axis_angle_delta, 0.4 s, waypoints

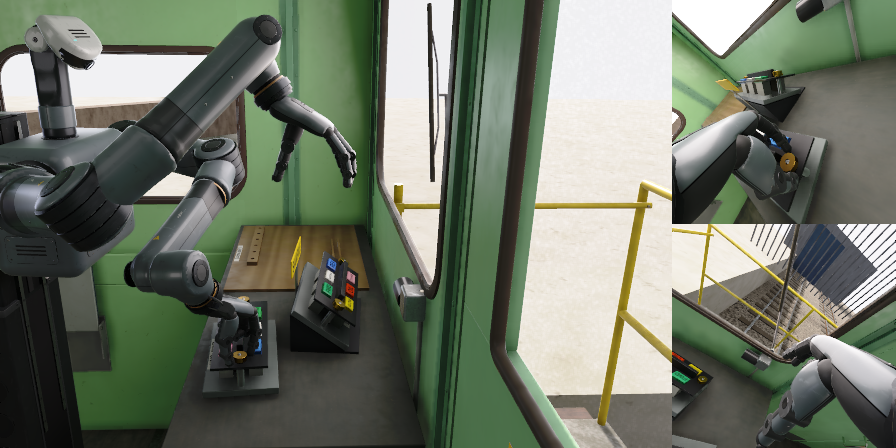R 562 -153 413, 0 0 -100, 100 0 0, 96, tips 17 -13 122, 29 106 123, 6 107 125, -18 107 121. L 427 -178 83, 0 1 -100, -47 -88 -1, 17, tips 17 -23 123, 26 -69 125, 6 -43 72, -13 -40 65. Base. Camera 655 -1095 639, -5 95 -31, 100 6 1

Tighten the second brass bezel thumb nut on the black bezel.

right position: 0.0 0.1 0.0
left position: 0.0 0.1 0.0; rotation: -0.04 -0.01 -1.00 0.4; gripper: 1.2; thumb: 0.0 -0.4 0.0; index: -0.1 0.5 0.0; middle: 0.0 0.0 0.2; ring: 0.0 -0.1 0.2
base: 0.0 0.0 0.0
